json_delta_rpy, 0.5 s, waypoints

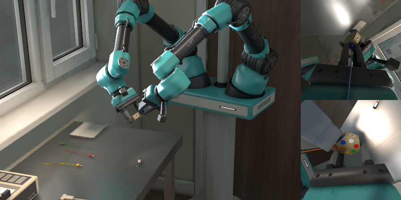R 686 -7 897, -2 64 -77, 87 -37 -33, 45. L 688 35 941, 1 -76 -65, 65 -49 58, 15. Camera 2128 1088 1611, -77 -55 -34, -57 82 -2

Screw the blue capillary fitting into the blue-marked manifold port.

{"right": {"position": {"x": 0.0, "y": 0.0, "z": 0.2}, "rotation": {"roll": 0.1, "pitch": 0.0, "yaw": 0.0}, "grip": 0.37}, "left": {"position": {"x": 12.3, "y": -3.0, "z": 3.7}, "rotation": {"roll": 16.6, "pitch": 40.7, "yaw": 45.7}}}
